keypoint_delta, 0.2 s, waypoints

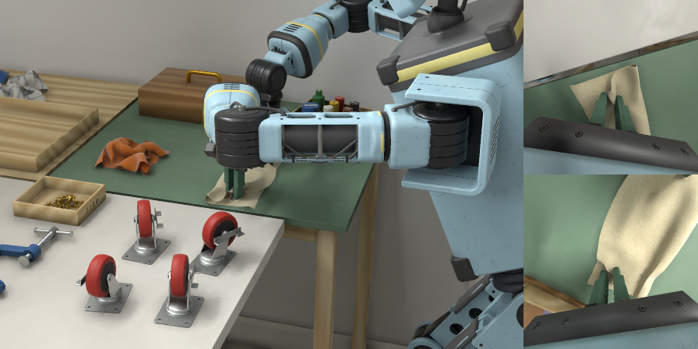R 15 874 1849, 0 100 -1, -94 0 -33, 10. L -53 874 1692, -1 100 0, -70 -1 71, 15. Base. Camera 1748, 0 44 90, 100 -1 0

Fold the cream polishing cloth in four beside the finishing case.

R502502502505500500497500497 L503501498496500502502500495 B500500500
